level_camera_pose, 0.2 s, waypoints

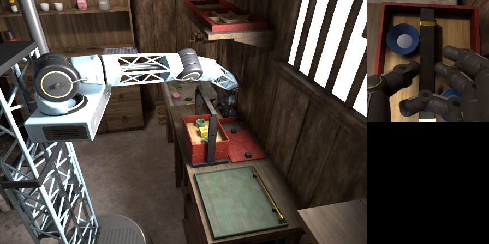R 247 878 1493, -11 83 55, 98 1 18, 21, tips 0 -25 175, 30 31 178, 0 20 180, -30 -25 125. Base. Camera 937, -1 56 83, 100 1 0
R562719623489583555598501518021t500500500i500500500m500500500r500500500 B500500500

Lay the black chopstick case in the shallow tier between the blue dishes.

R562720623489583555598501518007t500504499m500492497
